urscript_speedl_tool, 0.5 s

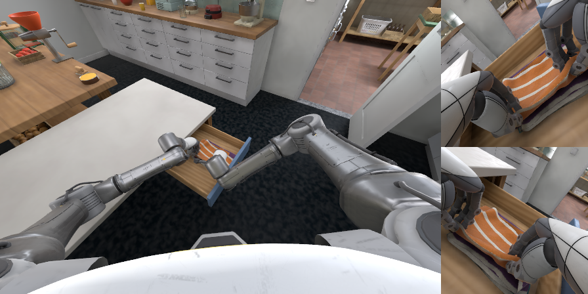R -31 701 414, -19 98 9, 35 -2 94, 0, tips 18 45 133, 25 61 135, 6 61 135, -11 56 131. L -150 699 477, -3 100 2, -56 0 -83, 0, tips 18 -46 132, 25 -61 135, 6 -61 135, -11 -57 132. Base. Camera 1414, 0 80 60, 100 0 0

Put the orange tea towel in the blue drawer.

speedl(in_tool([0.003, -0.016, 0.008, 0.03, 0.00, 0.00]), a=5) # right
rq_move(255) # right
set_thumb([0.000, 0.000, 0.000]) # right
set_index([0.000, 0.000, 0.000]) # right
set_middle([0.000, 0.000, 0.000]) # right
set_ring([0.000, 0.000, 0.000]) # right
speedl(in_tool([0.001, 0.017, 0.008, -0.05, 0.02, 0.00]), a=5) # left
rq_move(255) # left
set_thumb([0.000, 0.000, 0.000]) # left
set_index([0.000, 0.000, 0.000]) # left
set_middle([0.000, 0.000, 0.000]) # left
set_ring([0.000, 0.000, 0.000]) # left
set_base([0.000, 0.000, 0.000])
